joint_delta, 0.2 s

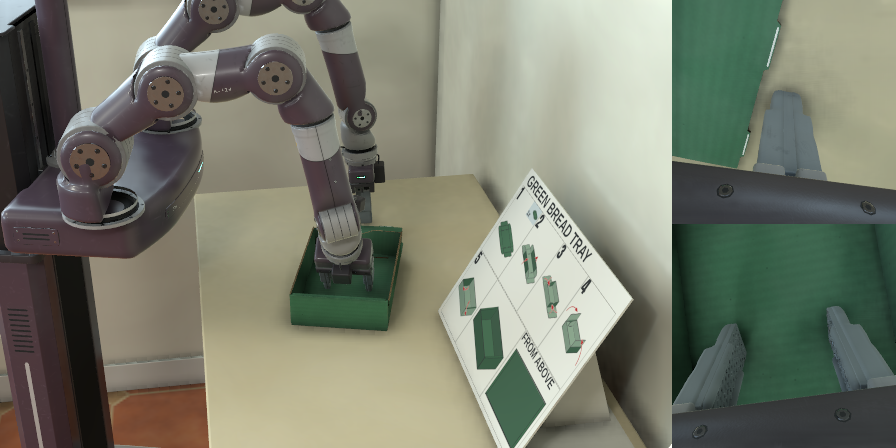R joints -10 50 22 97 82 34 21, 429 -1 20, 1 56 -83, 100 -1 0, 64. L joints 14 40 29 96 9 11 -16, 429 272 13, 7 -2 -100, -11 99 -2, 0. Torso joints 720. Base. Camera 635 -1638 980, -12 88 -46, 99 13 -1

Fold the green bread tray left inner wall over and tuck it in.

R498506504494509494491499 L497505500497501498502501 T499 B500500500
